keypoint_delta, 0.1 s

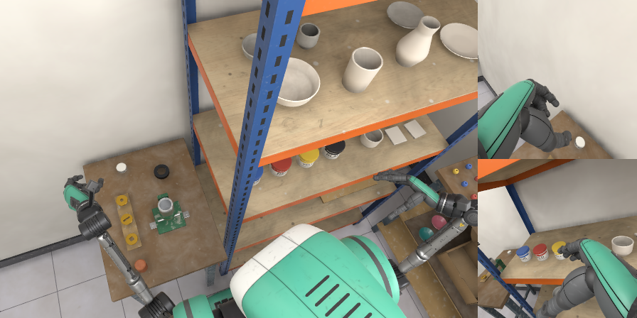R 496 922 387, -82 56 -12, -23 -12 97, 96, tips 15 -12 123, 21 106 124, 4 106 125, -13 107 122, -28 104 102. L -374 1025 455, 12 61 78, 99 -1 -15, 31, tips 15 -15 124, 15 -78 125, 6 -43 74, -10 -40 66, -22 -39 60. Camera 2058, 7 88 47, 100 -8 0

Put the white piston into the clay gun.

R500500499500499501500499501t500500500i500500500r500500500 L501504504504501499495501500t500500500i500500500m500500500r500500500l500500500
